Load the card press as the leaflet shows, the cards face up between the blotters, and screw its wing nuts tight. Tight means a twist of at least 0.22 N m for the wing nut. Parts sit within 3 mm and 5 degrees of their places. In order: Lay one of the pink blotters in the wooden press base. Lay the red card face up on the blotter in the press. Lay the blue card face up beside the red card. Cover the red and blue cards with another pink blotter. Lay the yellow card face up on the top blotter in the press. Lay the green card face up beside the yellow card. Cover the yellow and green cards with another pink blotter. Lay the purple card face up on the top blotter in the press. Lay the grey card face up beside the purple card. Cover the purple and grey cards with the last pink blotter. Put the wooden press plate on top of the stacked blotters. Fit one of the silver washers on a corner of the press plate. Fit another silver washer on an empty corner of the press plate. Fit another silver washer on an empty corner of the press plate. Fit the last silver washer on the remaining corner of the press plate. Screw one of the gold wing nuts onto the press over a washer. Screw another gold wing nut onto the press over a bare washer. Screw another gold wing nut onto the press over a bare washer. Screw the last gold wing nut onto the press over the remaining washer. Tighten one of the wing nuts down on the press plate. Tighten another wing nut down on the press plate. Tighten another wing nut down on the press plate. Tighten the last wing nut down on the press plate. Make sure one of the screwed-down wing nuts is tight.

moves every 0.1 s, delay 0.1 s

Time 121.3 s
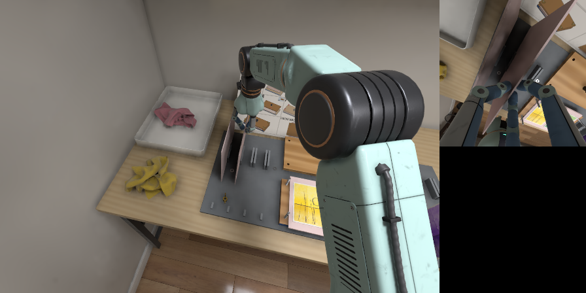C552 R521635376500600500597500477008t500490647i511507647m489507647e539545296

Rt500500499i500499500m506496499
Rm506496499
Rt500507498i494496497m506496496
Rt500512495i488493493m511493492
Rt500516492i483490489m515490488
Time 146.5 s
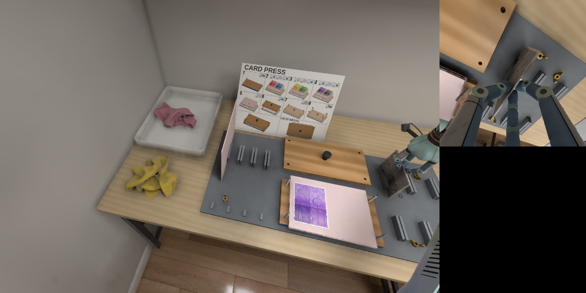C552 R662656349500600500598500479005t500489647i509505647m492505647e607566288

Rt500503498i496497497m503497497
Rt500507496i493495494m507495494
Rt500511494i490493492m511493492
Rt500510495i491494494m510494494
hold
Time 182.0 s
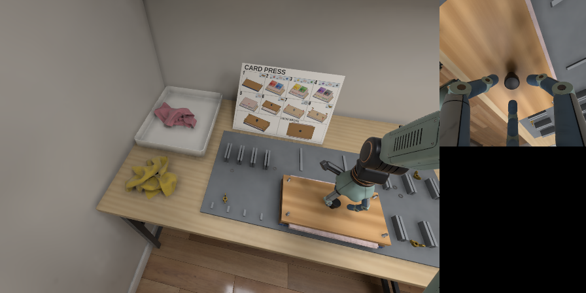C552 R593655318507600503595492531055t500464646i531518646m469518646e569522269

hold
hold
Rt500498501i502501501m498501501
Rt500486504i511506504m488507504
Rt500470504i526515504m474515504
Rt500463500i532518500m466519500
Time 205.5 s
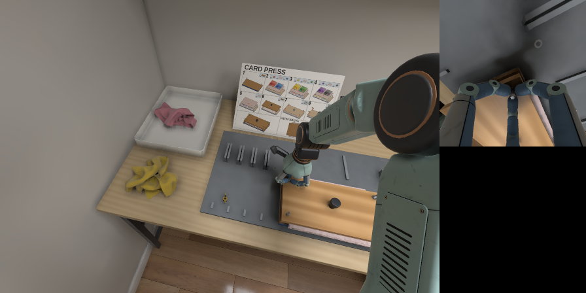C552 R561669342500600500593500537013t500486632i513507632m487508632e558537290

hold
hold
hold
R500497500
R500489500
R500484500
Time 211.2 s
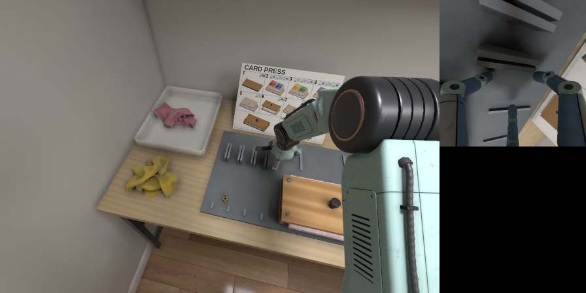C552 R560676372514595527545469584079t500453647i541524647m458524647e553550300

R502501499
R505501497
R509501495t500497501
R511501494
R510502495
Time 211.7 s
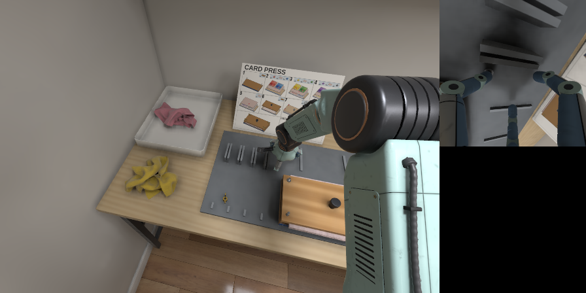C552 R562676371515595527545469584080t500452646i541524647m458524647e554549299

R507502497
R504502499t500497500
hold
hold
R500498500t500505497i494496495m506497496
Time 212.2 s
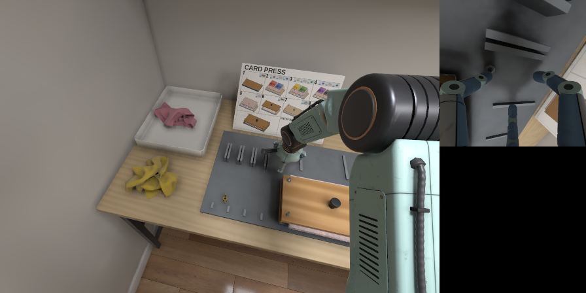C552 R565676370514595527545469584080t500452647i541524647m458524647e556548299

R500495499500500500500t500511492i490494490m510494491
R499491497497504502500t500512491i489494488m511494488
R497489493493510505500t500512490i489494490m511494490
R492491488489516509500t500511493i490494495m510494494
R489494484486520511500i491494498m510494498
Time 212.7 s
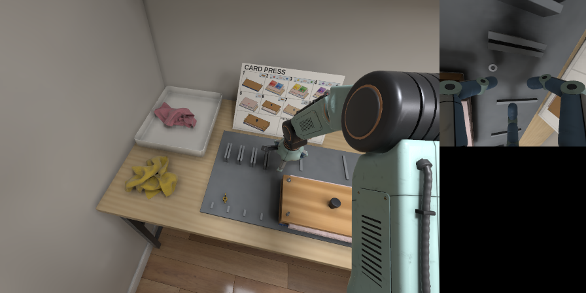C552 R564672367512597519555478580048t500467636i527516634m473516634e556546297

R490497486487517510500i495497499m505497499
R493499489490512508500t500503499i495497499m505497499
R496500494495507504500t500505500i496498500m504498500
Rt500507500
Rt500503499i499499499m502499499
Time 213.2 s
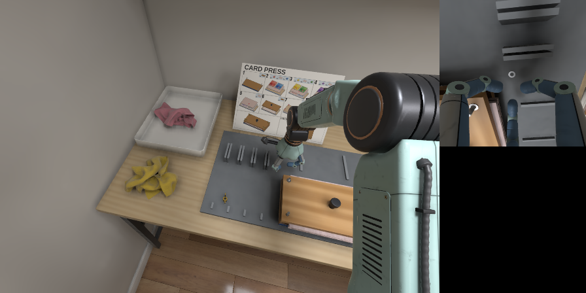C552 R559671361501600501574499567030t500475633i519511632m481511632e557547298

Rt500503500i499500500m501499500
R500501500t500500499i497499499m503498499
R499505501499500501500i499500500m501499500
R498510501t500502499i496498498m504498498
R498516502t500501501i501500501m499501501
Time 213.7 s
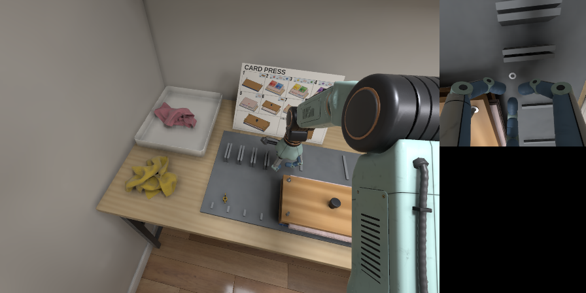C552 R559673361500600500574500567021t500479632i516509632m485509632e557549299

R497520502t500501501
R498516501
R499511500
R500505500
hold
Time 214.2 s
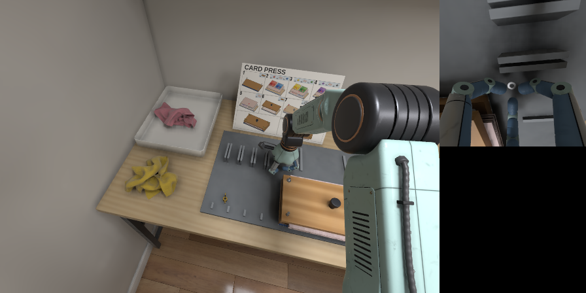C552 R558680361500600500574500567022t500480633i517509633m484510633e557554302

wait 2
R500501500
R500503500
R500504500
R500504500
R500505500500501500500
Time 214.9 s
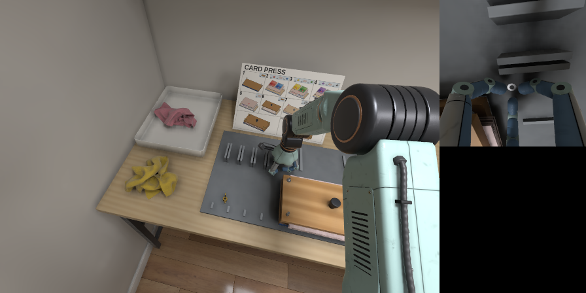C552 R558681361500600500574500567022t500480633i517509633m484510633e557555303

R500505500
R500504500
R500504500
R500504500
R500500500
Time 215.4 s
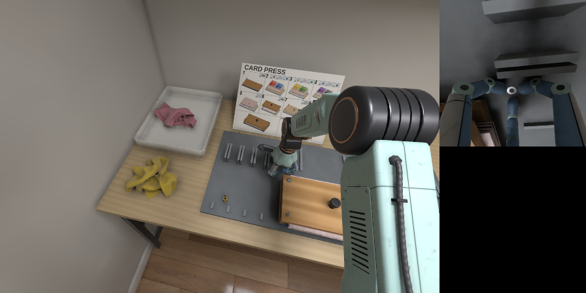C552 R558684361500600500575500567022t500480633i516509632m484509633e557556304

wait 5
Rt500503500i498499500m502499500
Rt500505500i495498500m505497500
Rt500505500
Rt500504500i495497500m505497500
Rt500504500i496497500m505497500
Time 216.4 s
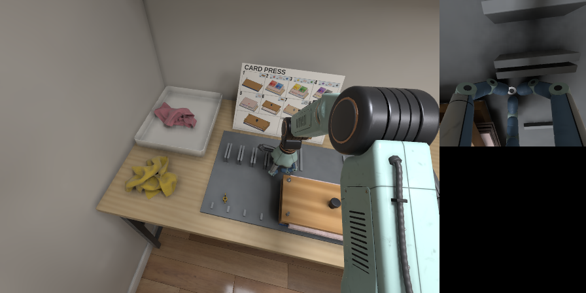C552 R558684361500600500575500567014t500485633i513508633m487508633e557556304

Rt500504500i496497500m505497500
Rt500500499i499499499m501499499
Rt500502498i496498497m504498497
Rt500503497i495497495m505497495
hold
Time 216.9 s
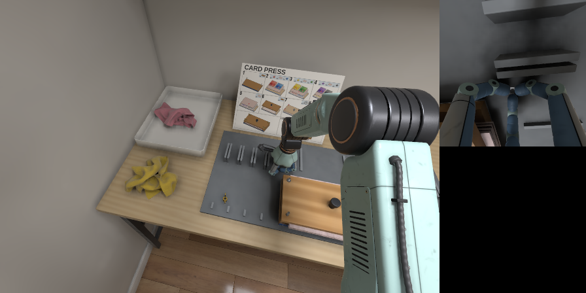C552 R558683361500600500575500567010t500486633i511506633m489506633e557556304

hold
R500497500
R500493499
R500486498
R499478495
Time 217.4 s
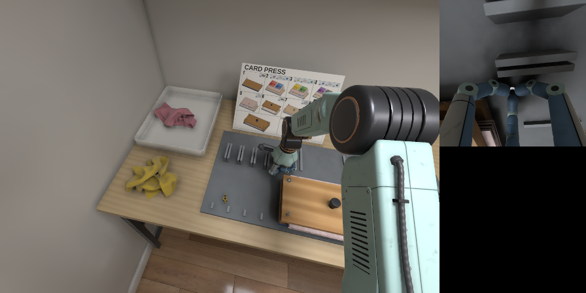C552 R558681361500600500575500567010t500486633i511506633m489506633e557554302

R498469485
R498464474
R497465460
R496471449
R495481441
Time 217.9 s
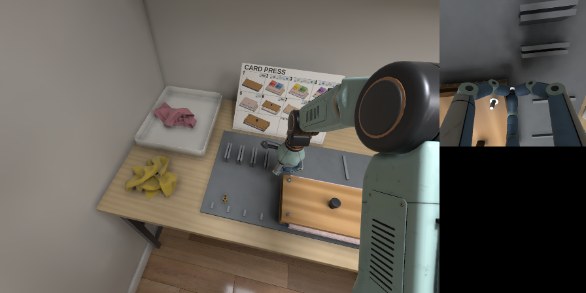C552 R557665347500600501575500567010t500486633i511506633m489506633e556534287

R494490438
R495496439
R495498442
R496499456
R497499471
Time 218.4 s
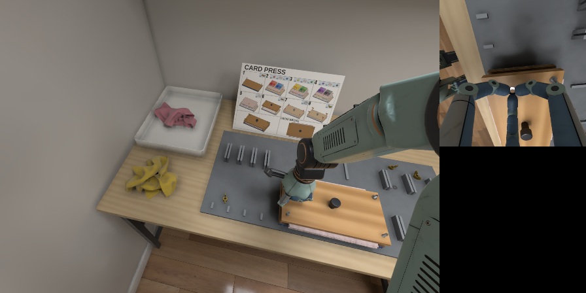C552 R555660318500600501575499566010t500486633i511506633m489506633e555523273

R499500486
hold
hold
R500500500499500500500
hold
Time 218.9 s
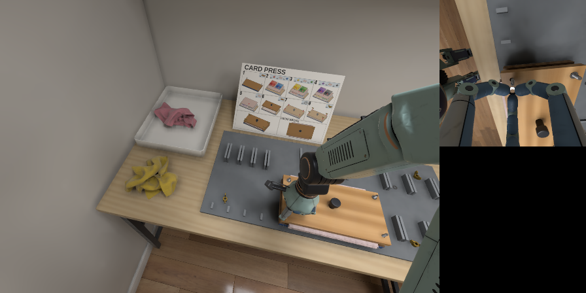C552 R554660310500600500575500567010t500486633i511506633m489506633e555521270

hold
hold
R500502500
R500504500
R500505500
R501505501
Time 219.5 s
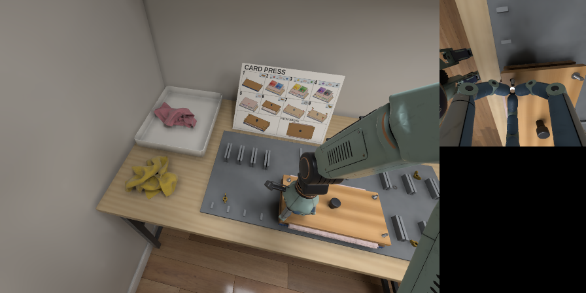C552 R554661310500600499575500567010t500486633i511506633m489506633e555522271

R501505501
R501505500i495498497
R500506500
R500506500
R500505500
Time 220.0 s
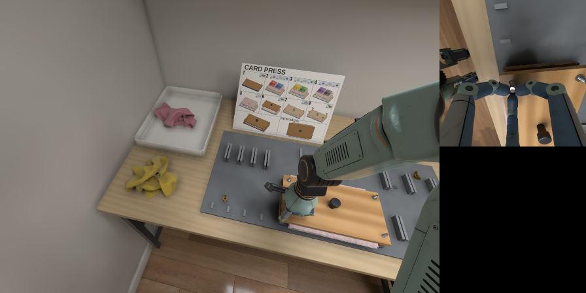C552 R554664310500600499575500567010t500486633i511506633m489506633e555523273

R500505500
R500506500
R500506500
R500505500
R500505500
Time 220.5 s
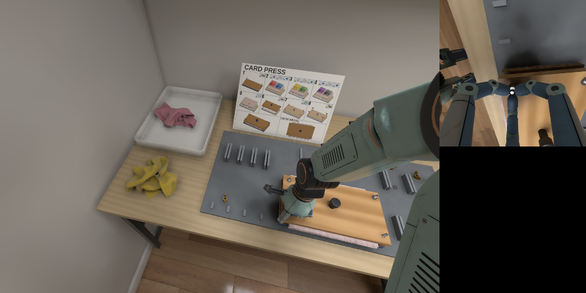C552 R554667310500600499575500567010t500486633i511506633m489506633e555525276

R500505500
R500504500
R500502500
R500501500
hold
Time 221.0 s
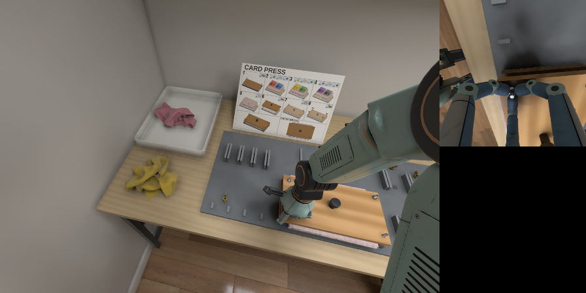C552 R554669310500600499575500567010t500486633i511506633m489506633e555526278

hold
Rt500503498i496498498m504498497
Rt500501499i499499499m501499499
Rt500499500i501501500m499501500
Rt500496500i503502500m497502500
Rt500494500i505503500m495503500
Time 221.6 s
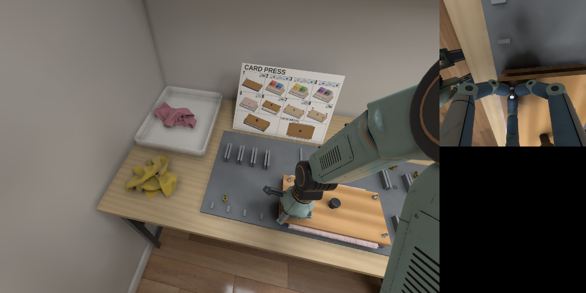C552 R554669310500600499575500567010t500486633i511506633m489506633e555526278

Ri505503500m494503500
Rm496502500
hold
R500499500
R500493500
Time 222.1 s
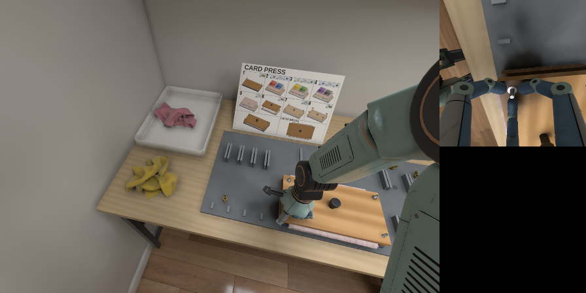C552 R554669310500600499575500567023t500480633i517510633m483509633e555526278

R500486499
R500483499
R500484500
R500490500
hold
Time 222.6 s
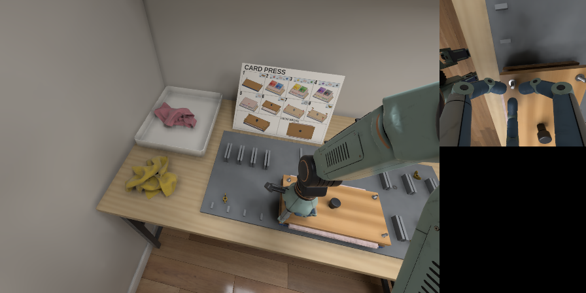C552 R555662310500600500575500567023t500480633i517510633m483509633e555522271

hold
hold
R509497502501505499500t500488501i510506500m490506500
R520493504501512499500t500485506i521512513m480512513
R536489507501523498500t500477513i520512512m480512512
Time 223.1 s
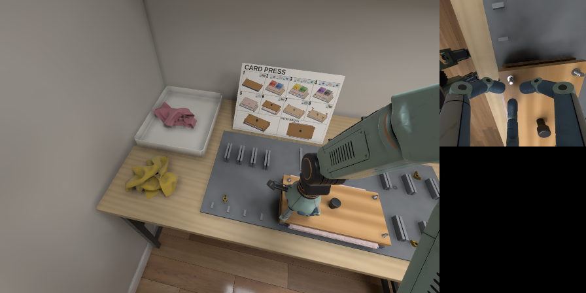C552 R559660311501600500580499560042t500471635i525514636m475514636e557521270

R549487509502531496500t500481512i515509510m485509510
R558488510502536494500t500488507i508505504m492505504
R561489511501538494500
R563490512500540493500
R563493512499540493500
